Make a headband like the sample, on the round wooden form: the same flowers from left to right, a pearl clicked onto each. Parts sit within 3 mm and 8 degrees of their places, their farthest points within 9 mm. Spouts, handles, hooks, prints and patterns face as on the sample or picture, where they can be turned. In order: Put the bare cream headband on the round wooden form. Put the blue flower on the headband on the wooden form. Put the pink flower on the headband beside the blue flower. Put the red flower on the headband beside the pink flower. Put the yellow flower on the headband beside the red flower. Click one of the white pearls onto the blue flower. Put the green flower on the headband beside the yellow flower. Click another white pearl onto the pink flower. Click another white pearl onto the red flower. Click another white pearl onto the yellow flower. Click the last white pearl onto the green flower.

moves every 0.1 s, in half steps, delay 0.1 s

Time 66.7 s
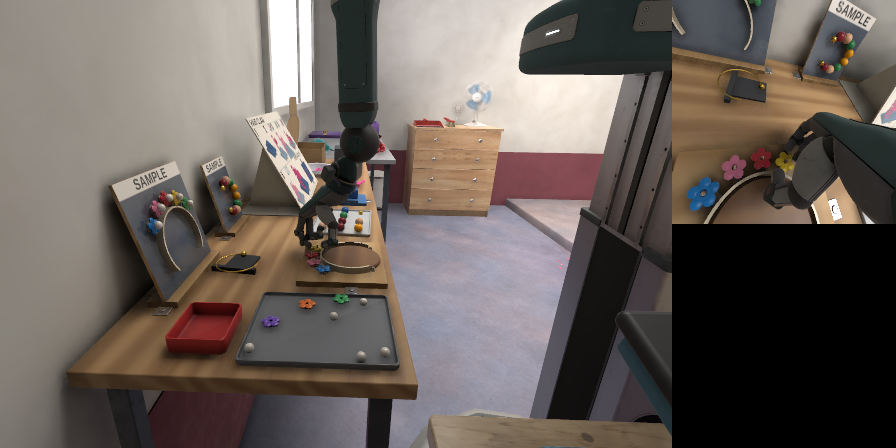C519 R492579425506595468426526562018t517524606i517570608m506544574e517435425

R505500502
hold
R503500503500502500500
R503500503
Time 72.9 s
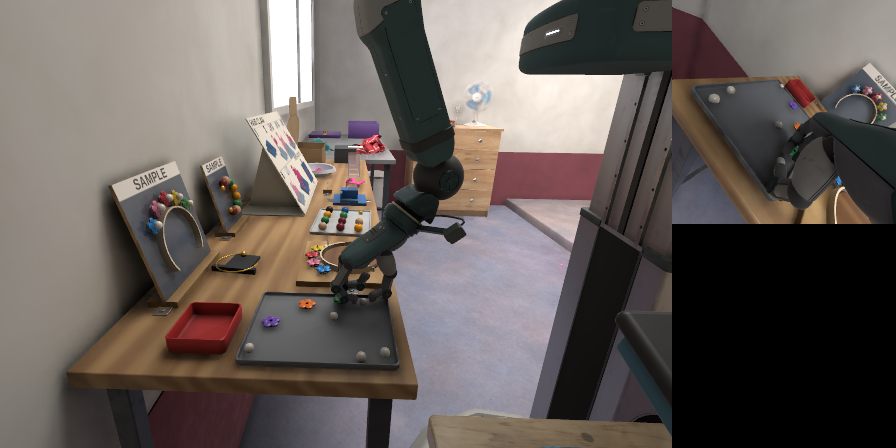C519 R513582379497600499402497479007t517531606i518563608m506543574e514447383

Ri500495500
Ri501495500
Rt500501500i501495500
Rt500497500i500499499
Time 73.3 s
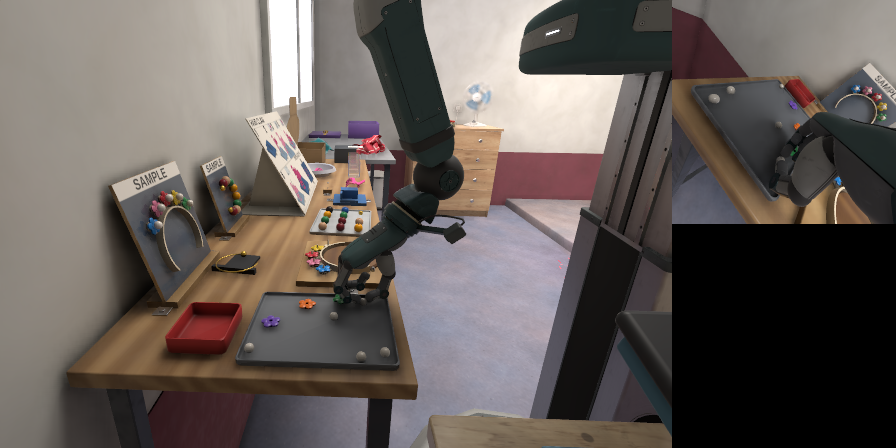C519 R513582379497600499402497479000t517535606i518557608m506543574e514447383

Rt500499499i500499498m500500498
Rm500500497
Rt500502499i500498499m500500497
Ri500498500m500500497
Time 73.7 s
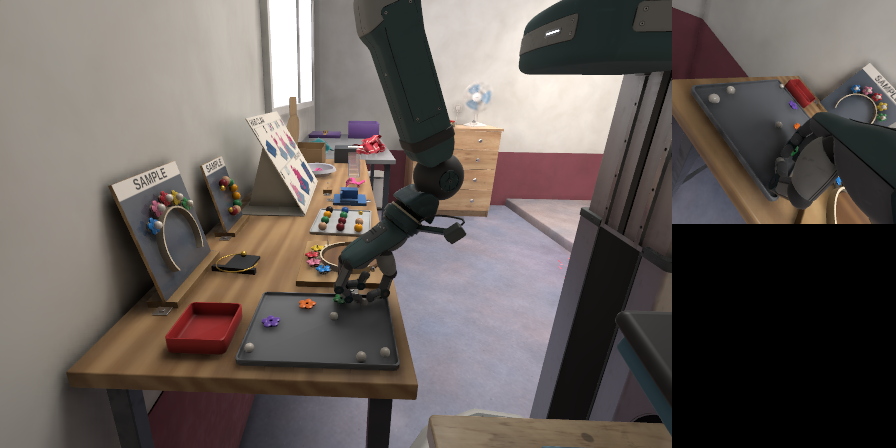C519 R513582379497600499402497479001t517534606i519556607m506544572e514447383

Rt501500501i500501501m500500502
Rt500501500i500499500m500500502
Rm499500500
R500500500t500502499m500500497
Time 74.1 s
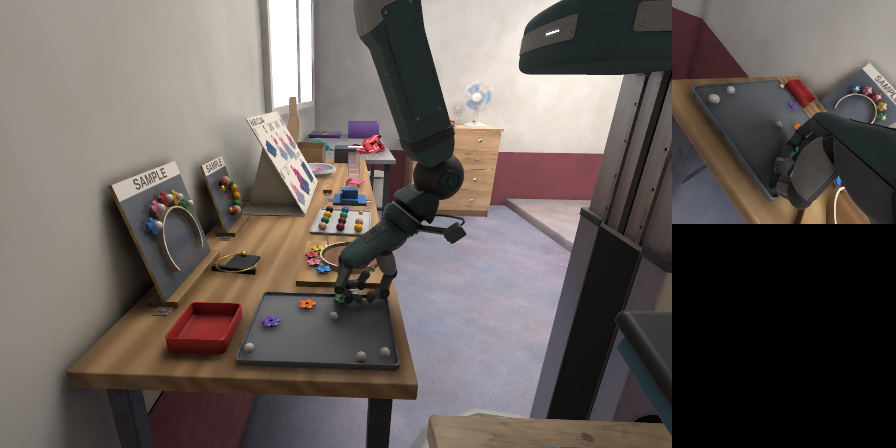C519 R513582379497600499402497479000t518534606i519556607m506543573e514447383

R500490500i500498499
R499478503m500500497
R492460512500504500500
R483450525500508500500
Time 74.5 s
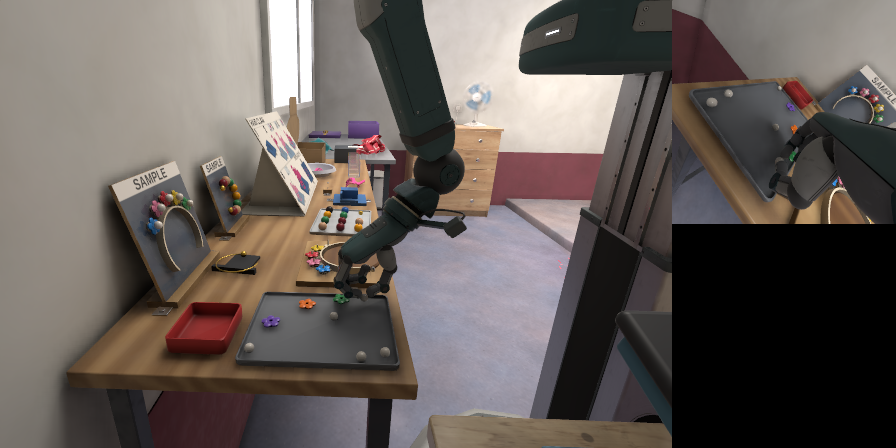C519 R513579379497600499402497479000t518534606i519556607m506544569e514444383

R466462547500516500500
R450484572500524500500
R440496583500526500500
R444502581500524500500
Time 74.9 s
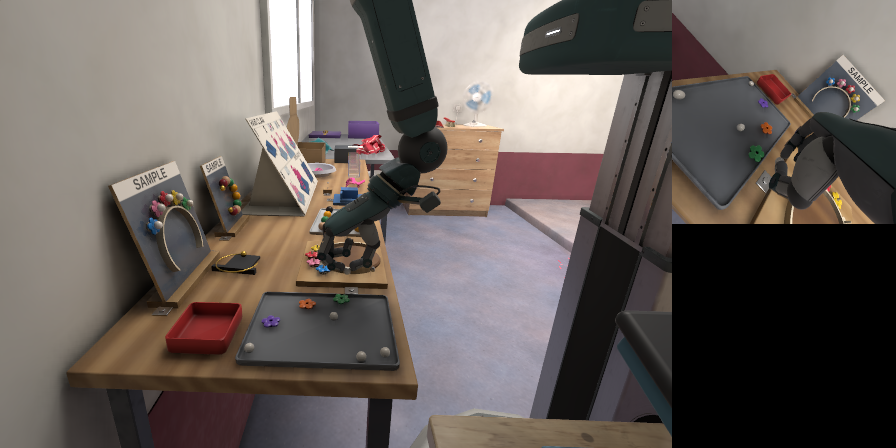C519 R505573390497600500400497493000t518534606i519556607m506544568e514436393

R455504567500520500500
R469504548500514500500
R483502527
hold
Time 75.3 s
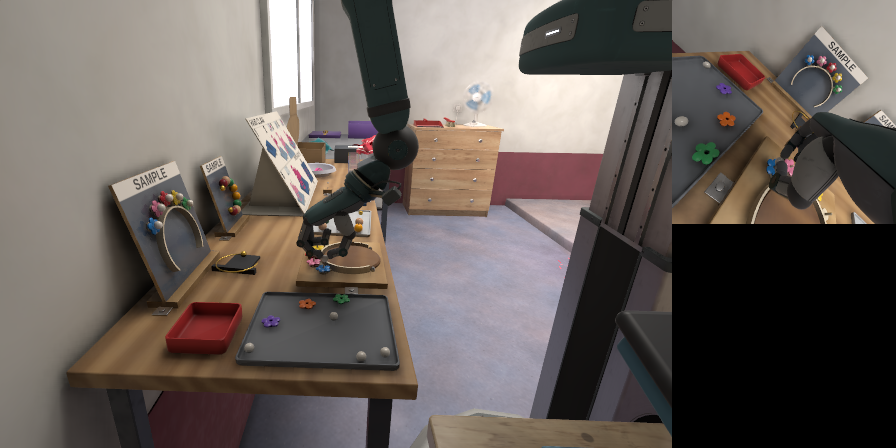C519 R496574402497600500400497506000t518534606i519556607m506544568e513434405

hold
R501500502
hold
hold
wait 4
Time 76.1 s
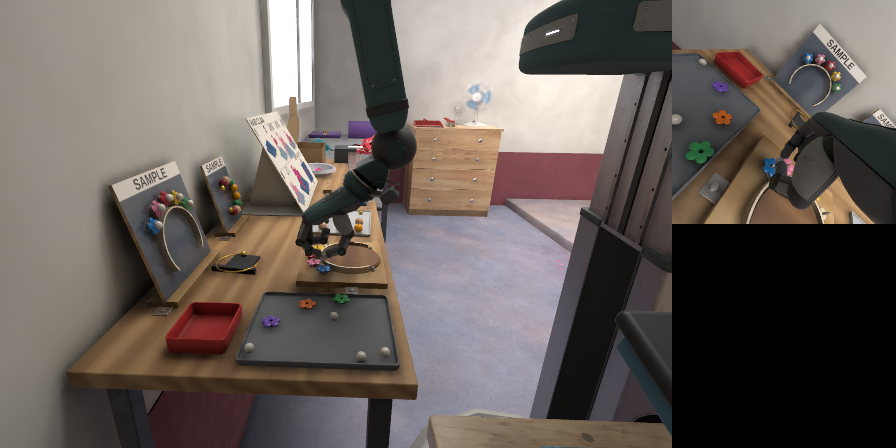C519 R496574403497600500400497506000t518534606i519556607m506544568e513435406

hold
R498506501
R498512501
R500514500
R500512500
R500510500
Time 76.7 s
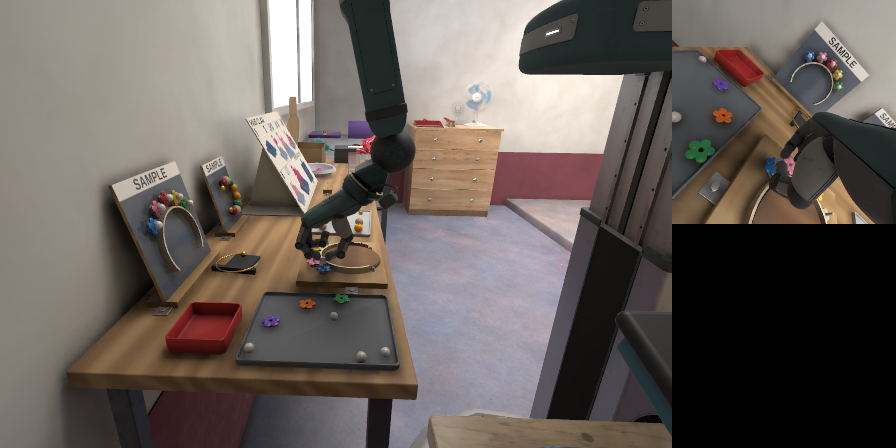C519 R495576403497600500400497506000t518534606i519556607m506544568e513436406

R500506500
R500504500t500502500i500499500
hold
hold
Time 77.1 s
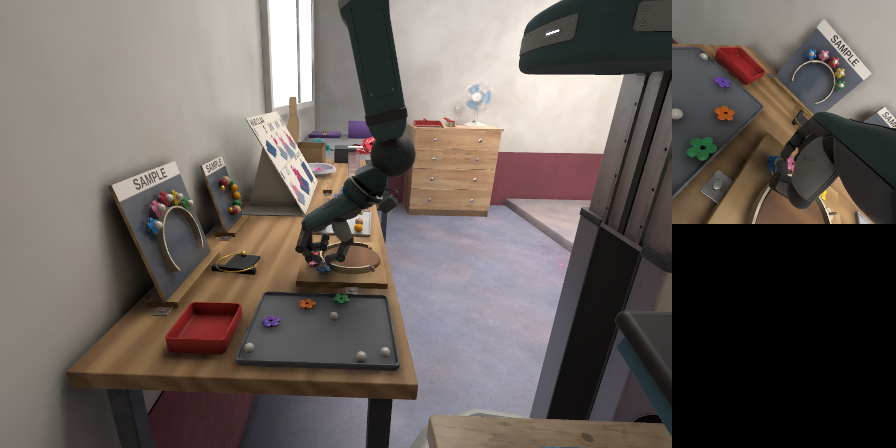C519 R496577403497600500400497506000t518535606i519555607m506543568e513438406

R502504499t500503499i500497499m500500501
R504506500
R504514500m500500502
R503520501t501503499
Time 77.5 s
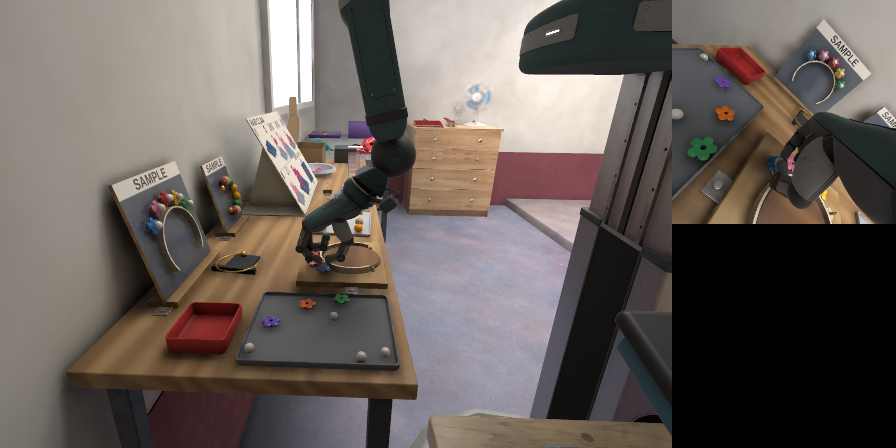C519 R496577403497600500400497506000t517536606i519555607m506543569e513438406

R502526499i500498500
R502530499
R500530500
R501526502
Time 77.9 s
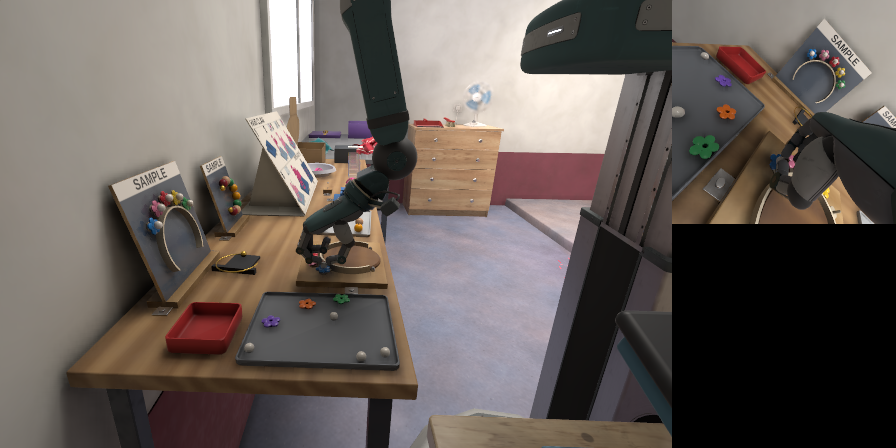C519 R496578403496600500400496506000t517536604i519556605m506543570e513439406

R501514502
R501502502
R501500502
R503502501
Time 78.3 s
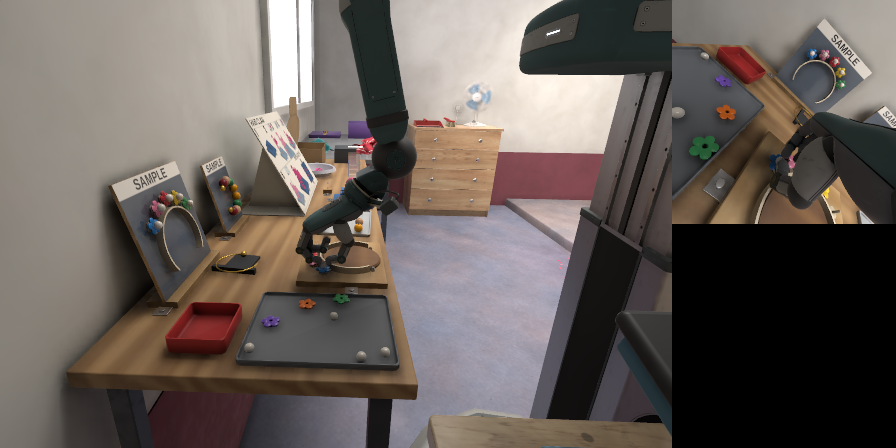C519 R496577403497600500400497506000t517536605i519556606m506543570e513439406

hold
hold
Rt500502499
Rt500501500i500499500
Rt500499500i500501500
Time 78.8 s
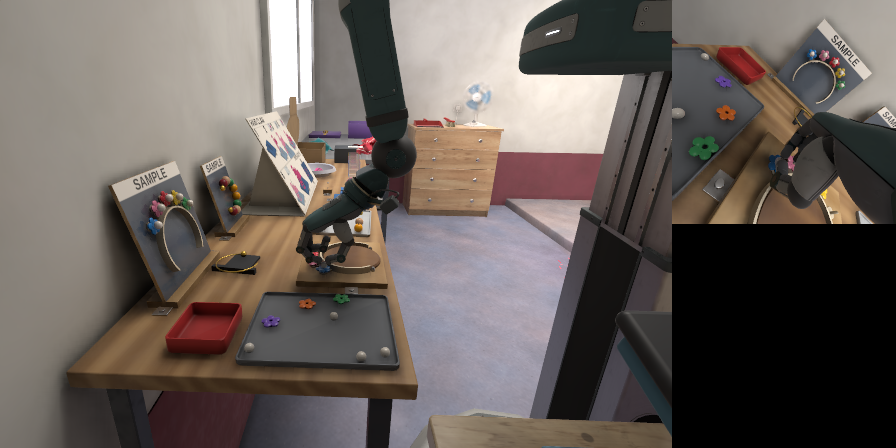C519 R496577403497600500400497505000t517536605i519556607m506543570e513438406

Rt500496500i500503500
Rt500495500i499505500
hold
Ri499504501m500500501
Rt500499501m500500502
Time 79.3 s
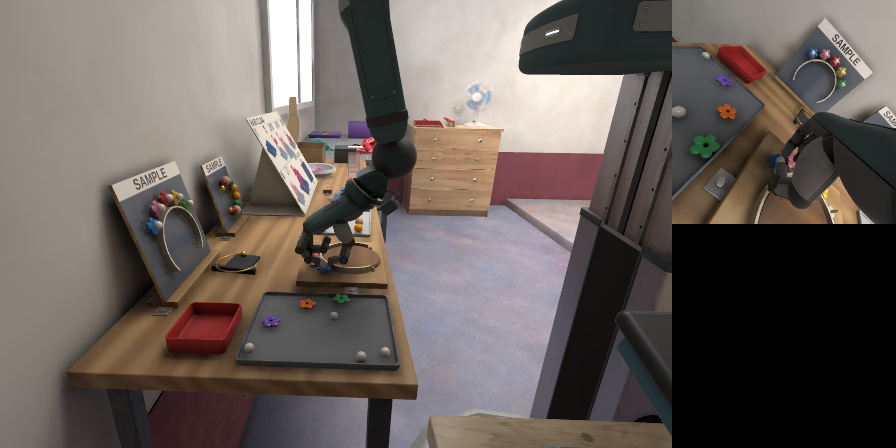C519 R496578403497600500400497505005t517532605i518560607m506543570e513439406

Rm500500502
Ri500501500m500500502
Ri500501500m500500502
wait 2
R500490500t500493500i499507500
R501480497
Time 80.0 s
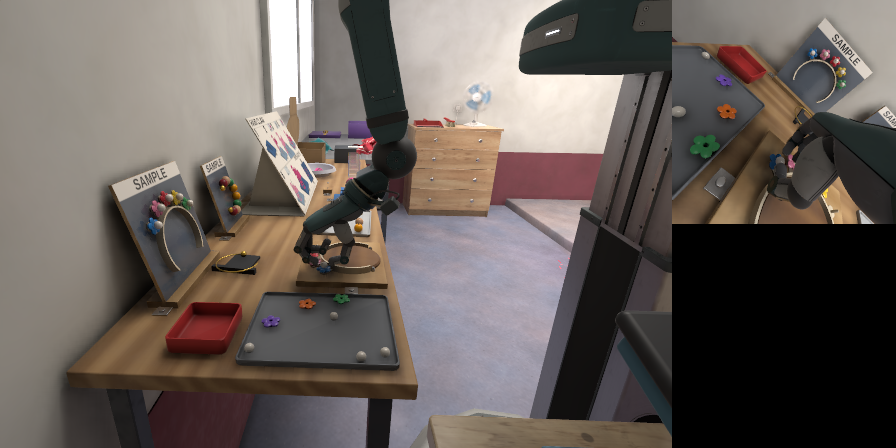C519 R496578403497600500400497505007t517531606i518563608m506543574e513439406

R506478480497498499500
R516482461494498501500
R520492450487504501500
R521498447481512502500
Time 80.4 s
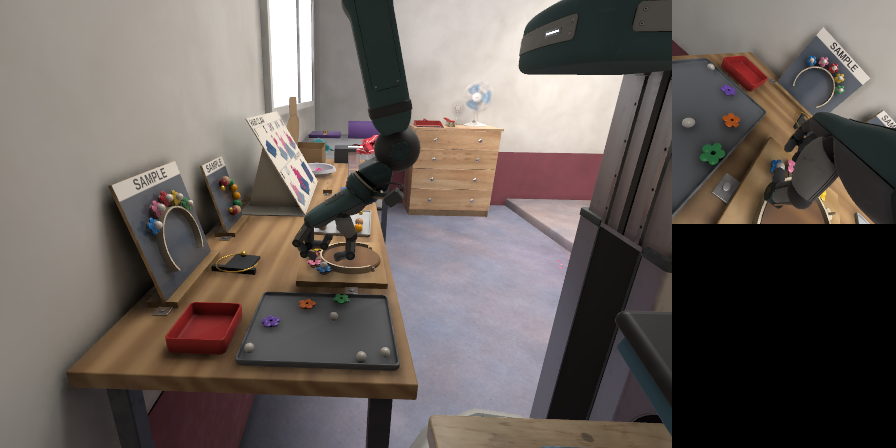C519 R498574399497600498400497505017t517524606i517570608m506543574e513435403

R522504445479510502500
R524506439483504501500
R522508445489498500500
R515510459496494500500
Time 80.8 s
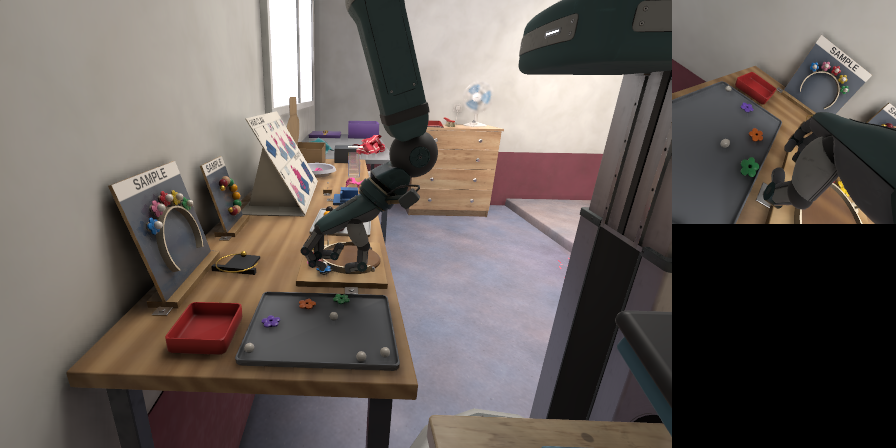C519 R502574387496599485401497511017t517524606i517570608m506543574e513437394

R508508477498494501500
hold
hold
hold
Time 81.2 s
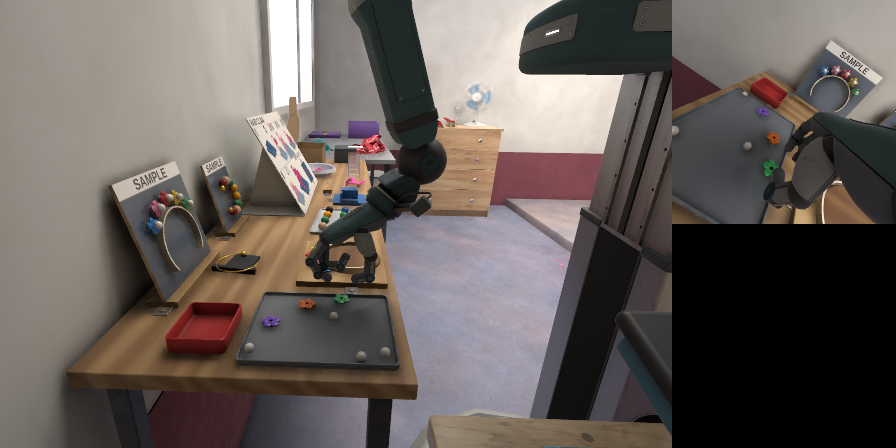C519 R504575381496598483400497507017t517524606i517570608m506543574e514440389

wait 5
R500514500505496496500
R500528500508494492500
R498534501506494493500
R498532501
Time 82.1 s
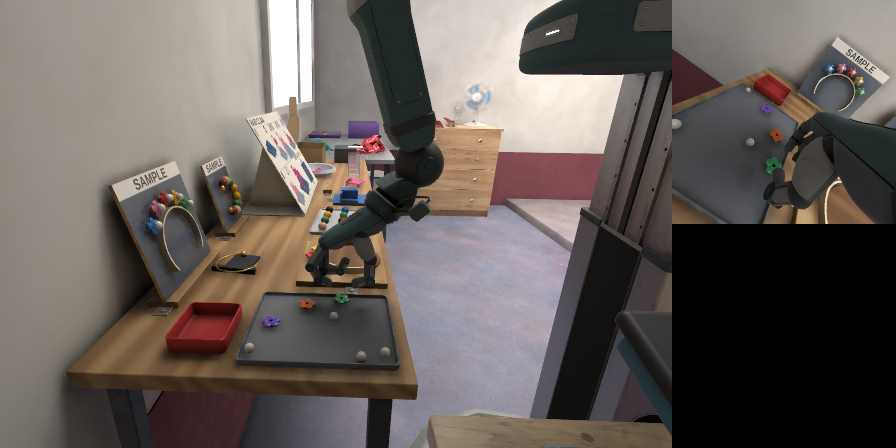C519 R504578381499599485400500505017t517524606i517570608m506543574e514441389

R500524500
R500514500
R500506500
hold
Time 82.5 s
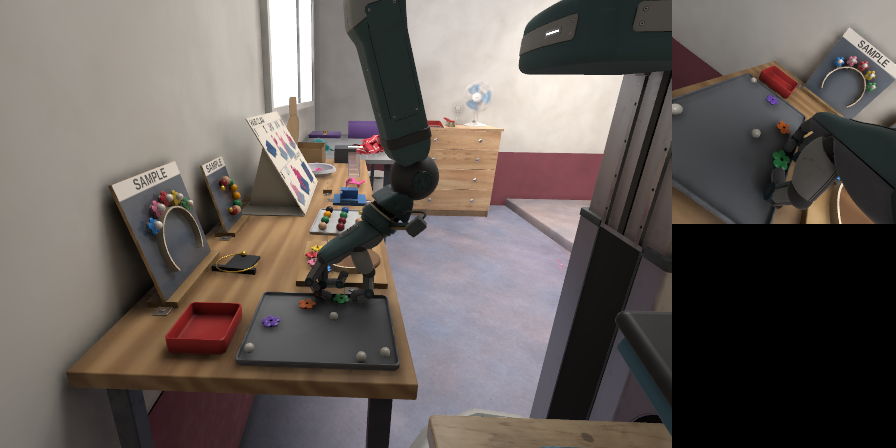C519 R504584381501599486400501504017t517524606i517570608m506543574e513445388

hold
Rt500505500i500495500
hold
Ri501495500
Ri501495500
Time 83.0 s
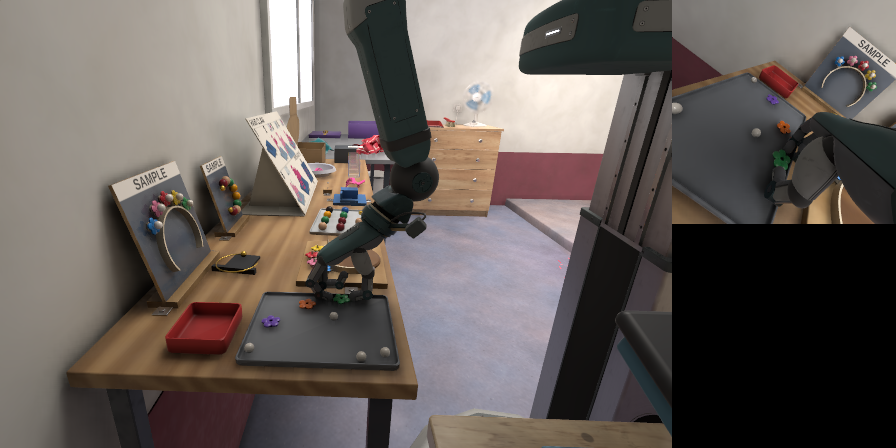C519 R504584381501599486400501504012t517527606i517567608m506543574e513446388

Rt500497500i500499500
Rt500498499i500499499m500500499
Rt500500499i500498499m500500498
Rm500500497
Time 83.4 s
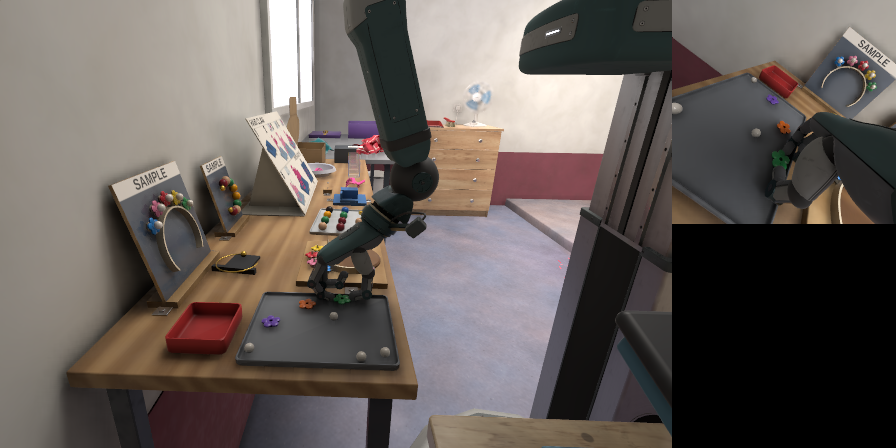C519 R504584381501599486400501504012t517527606i518564608m506543574e513446388

hold
Rt500501500
hold
hold
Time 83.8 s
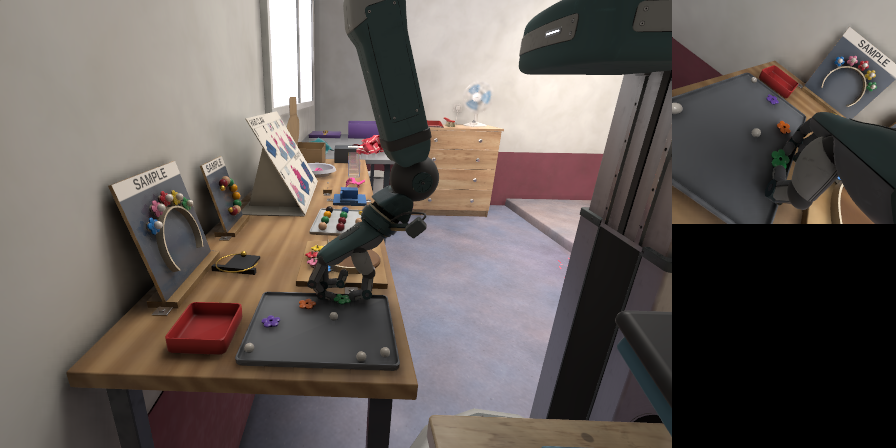C519 R504584381501599486400501504011t517527606i518563607m506543571e513446388

R500490500t500501500
R499476503
R499458513500504500500
R498448529502508499500i500498500
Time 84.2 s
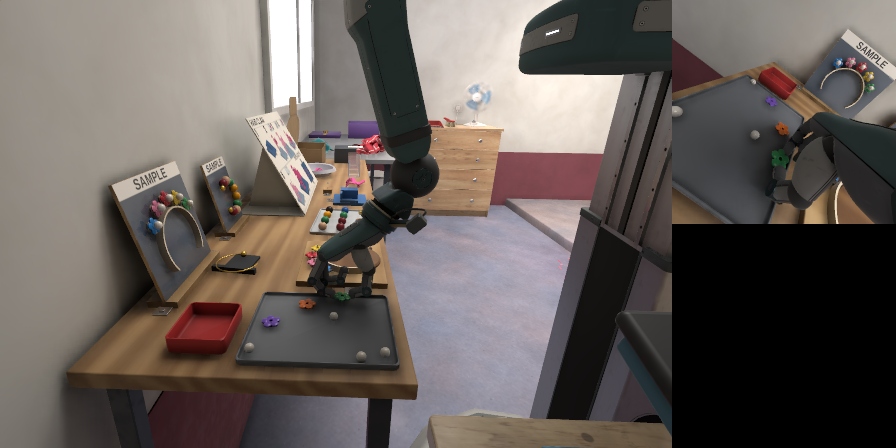C519 R504581382501599486400501504010t517528606i518563607m506543571e514443389

R491460560505512496500
R486480589508514492500
R486494604513512490500t500501499
R483498607515508489500
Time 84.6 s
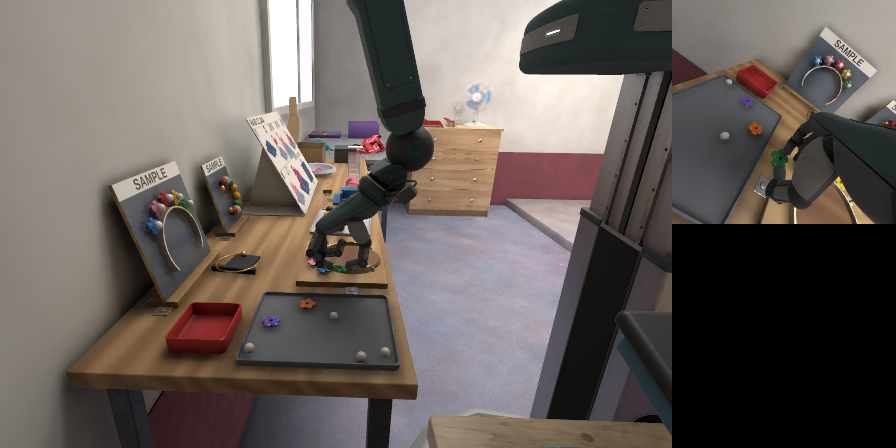C519 R503574393502599489401504512010t517528606i518563608m506543571e513434399

R486500609514508487500
R486500609510508489500t500501500
R486502609508514492500t500504501i500495500m500500504
R487504606503520497500t500504501
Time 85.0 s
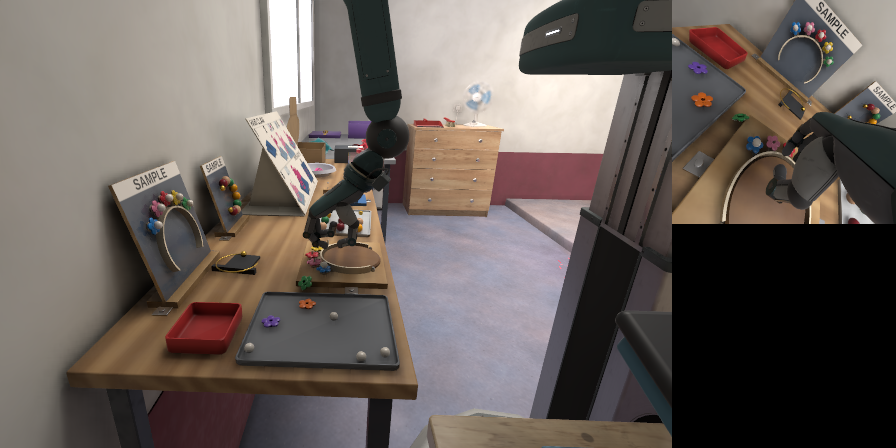C519 R500573415510599498402510518008t517529606i518562608m506543571e515430416

R492506586502518499500t500504500
R496508561503514501500t500504500i500495500
R499508533i500495500
Rt500503500i501495500
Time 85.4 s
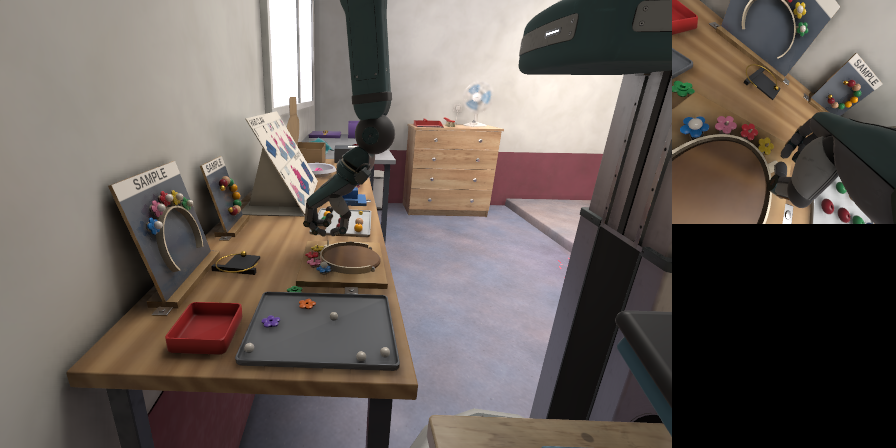C519 R498575433511599498405511530001t517533606i518557608m506543574e519431429

R500500504500500500500t500503500i500496500
Rt500503500
Rt500503500
Rt500504500
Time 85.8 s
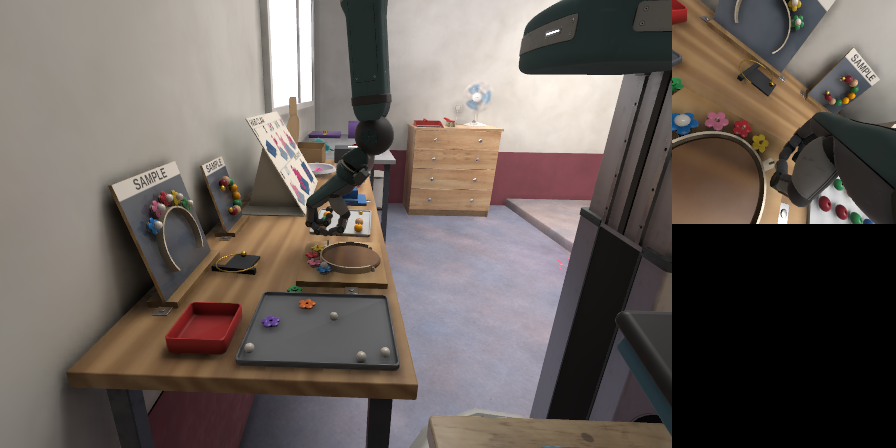C519 R498575434511599498406511532000t518537607i519552608m506543574e519431430

Rt500505500i500499499
Rt500502499
Ri500498498m500500499
Rm500500498
Rm500500497
hold
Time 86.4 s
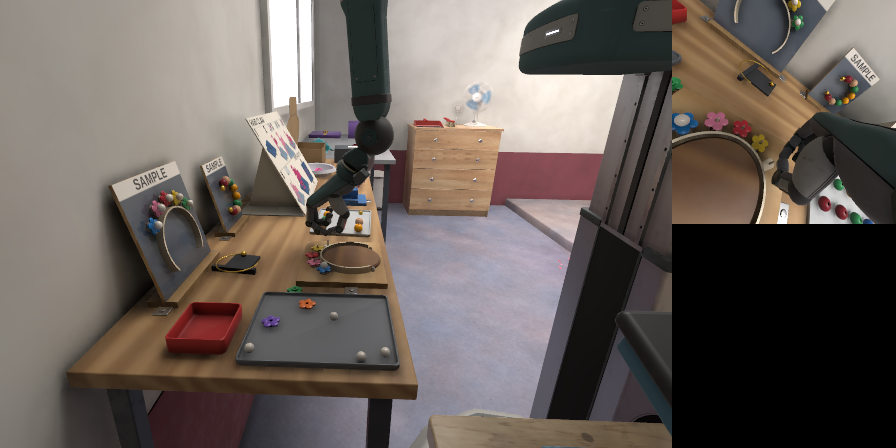C519 R498575434511599498406511532000t517539606i519551608m506543573e519431430

Ri500498499m500500498
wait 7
R493496479500494500500i500499499
R486492454498490501500t500496501i499505500m500500501
R479488433492498506500t500490501i498514500m500500502
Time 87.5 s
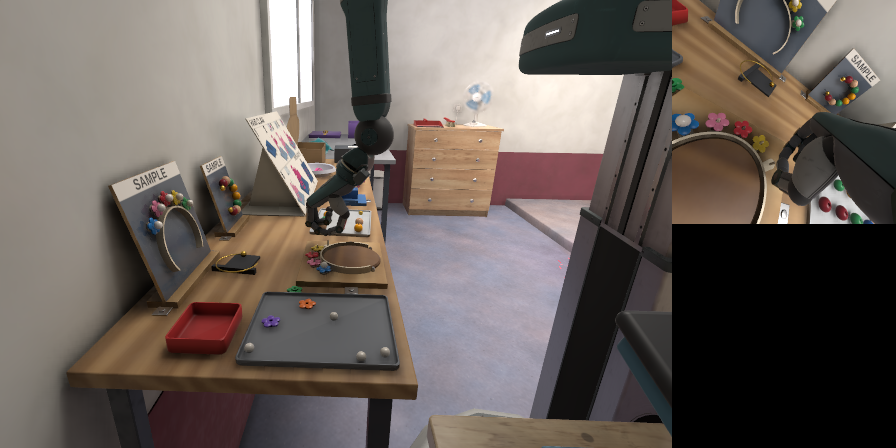C519 R497575433511599498405511530000t517539606i519551608m507543571e519431429

R478488424485510511500t500486500i498517500
R482488427480518515500t500489500m500500502
R484490437478522518500t500493500i499507500m500500502
R484494437476522521500t500497500
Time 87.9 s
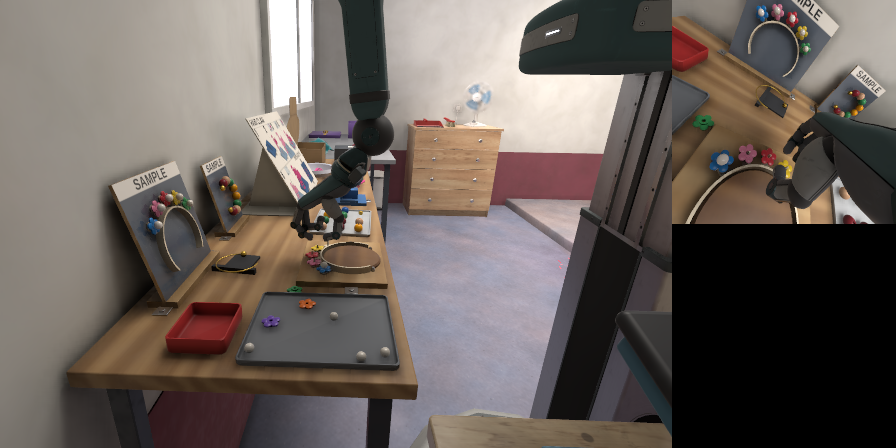C519 R493572418504599489406507533013t517527607i517567608m507543573e516430419

R483500431476518521500
R477508416481504517500
R472516405486494513500
R477526421492488508500
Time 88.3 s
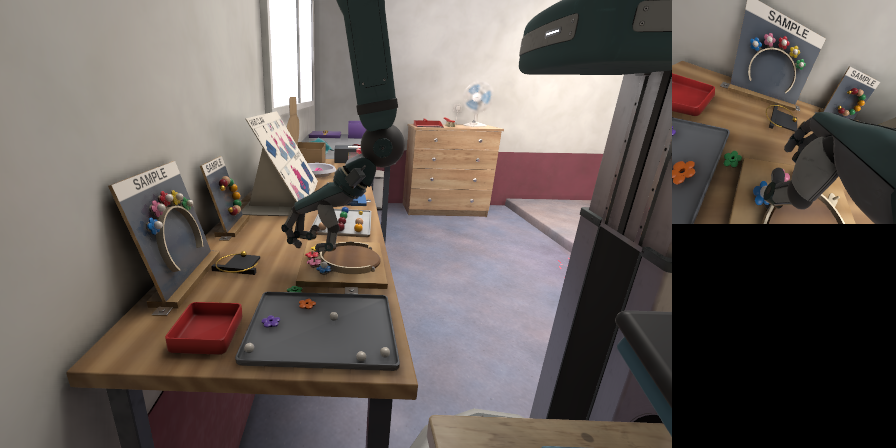C519 R488572403488596474410501543017t517524607i517570608m507543574e514435408

R485530445497490503500
R493520473
R498508490500498500500
hold
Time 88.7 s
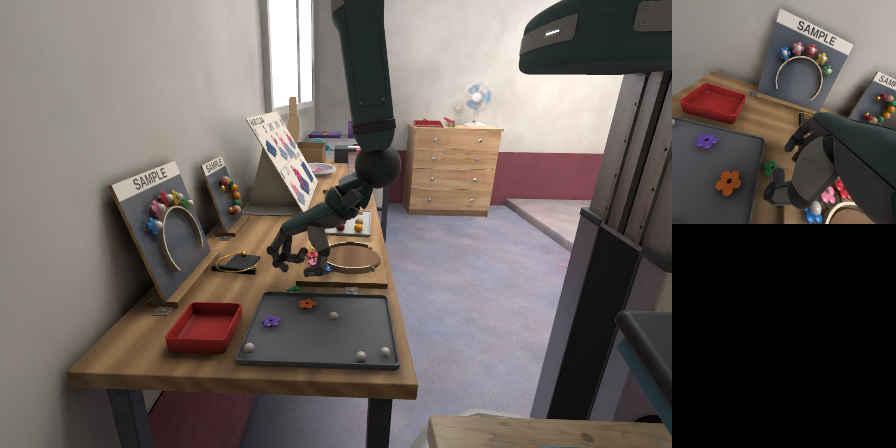C519 R484577391487594470407499537017t517524607i517570608m507543574e513441399

R500500500
hold
hold
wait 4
R500512500
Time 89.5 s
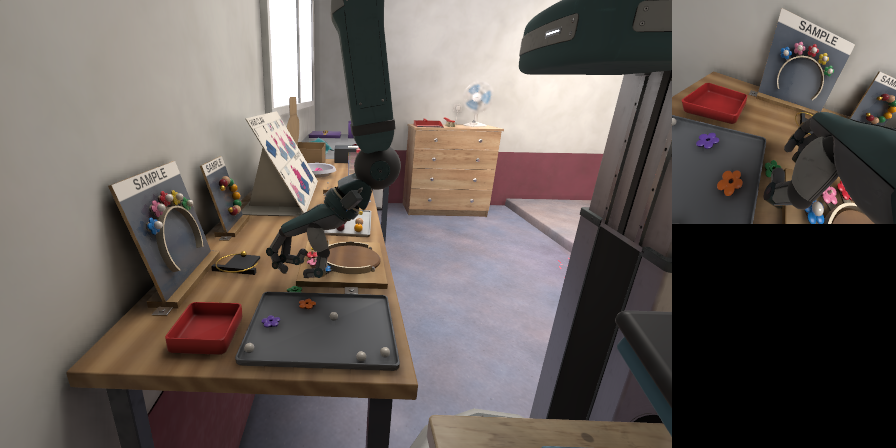C519 R484577391487595470407499537017t517524607i517570608m507543574e513441399

R500526500
R500530500
R500528500
R500520500
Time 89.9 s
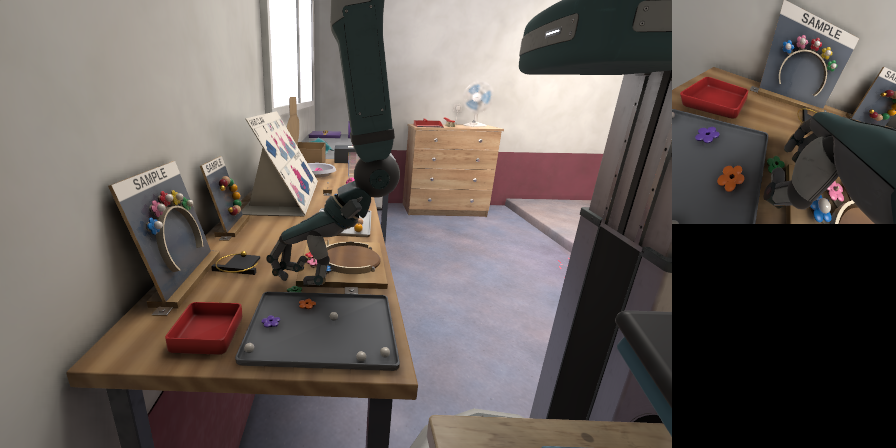C519 R484582391487595470407499537017t517524607i517570608m507543574e513445399

R500514500
hold
hold
hold
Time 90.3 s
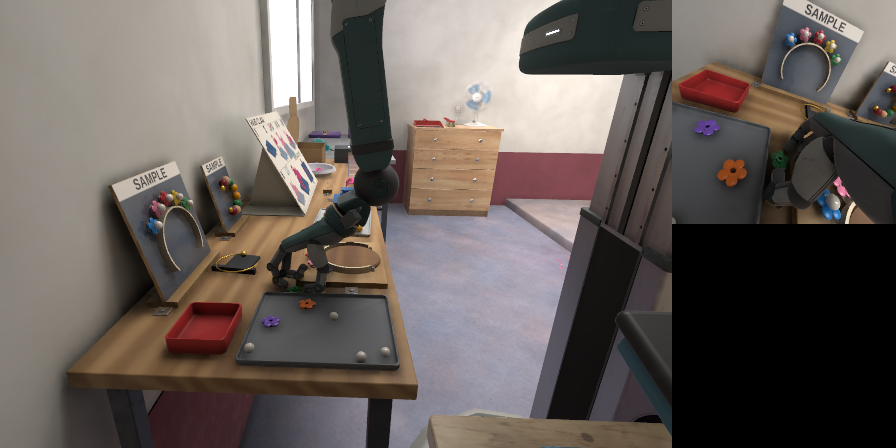C519 R484585391487595470407499537017t517524606i517570608m507543574e513448399

Rt500505500i500495500
hold
Ri501495500
Ri501495500
Ri501495500
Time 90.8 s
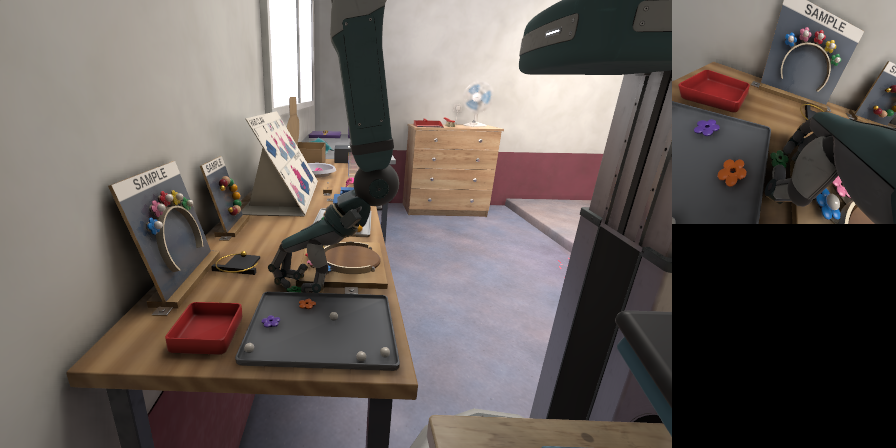C519 R484585391487595470407499537010t518529606i518565608m507543574e513448399

Rt500502500i500495500
Rt500503500i500495500
Rt500500499i500499499m500500499
Rm500500498
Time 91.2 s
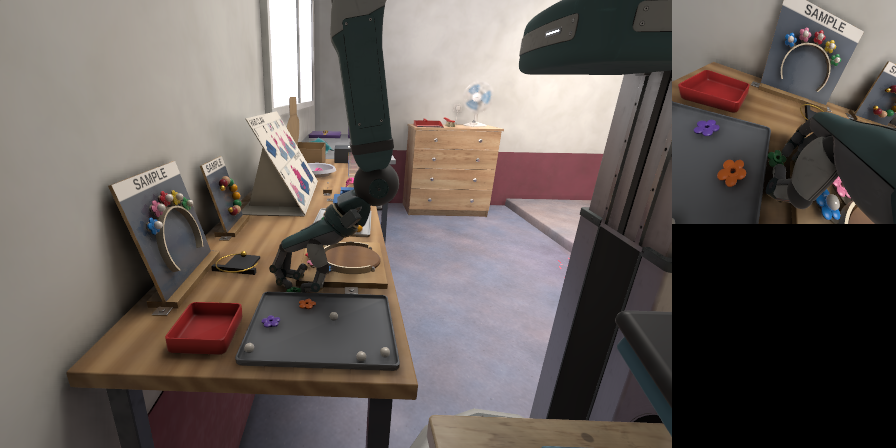C519 R484585391487595470407499537007t517529607i518561609m507543574e513448399

Rm500500497
Rt500501500i500498500
hold
hold
R500496500
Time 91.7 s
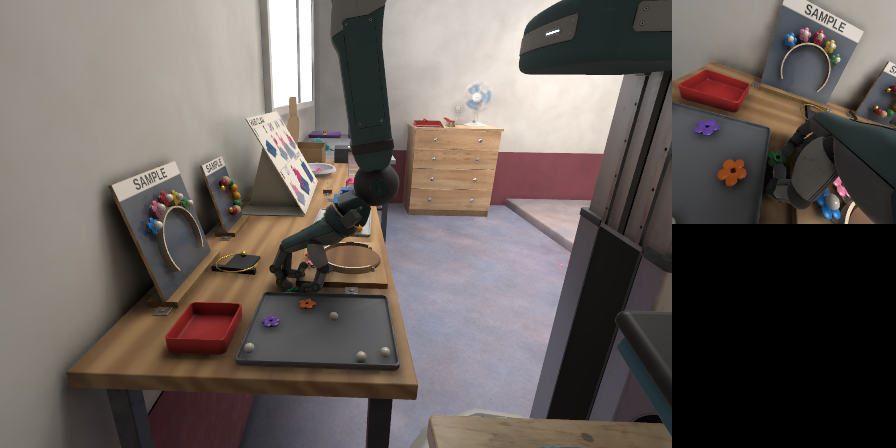C519 R484585391487595470407499537007t518529606i518561608m507543571e513448399

R500494500
R500494500
Rt500502499i500498499m500500499
hold
